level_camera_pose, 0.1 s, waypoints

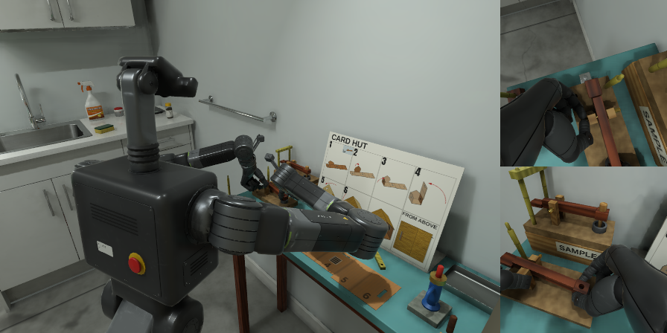R 106 577 1010, -32 84 44, 81 0 59, 7, tips 16 31 124, 15 62 126, 7 45 63, -10 43 56, -22 42 51. L 32 577 1069, 62 77 -13, 54 -54 -64, 0, tips 17 -36 106, 19 -53 108, 7 -44 63, -10 -42 56, -22 -42 51. Base. Camera 623, -2 41 91, 100 5 0
R526644502468584544581500559007t500500500i500500500m500500500r500500500l500500500 L508644517562577487554446436000t500500500i500500500m500500500r500500500l500500500 B500500500

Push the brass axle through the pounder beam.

R526644502468584543581500559000t499509497i502490497r500499500 L508644517561578488554447435000t500501500i500499500r501501501
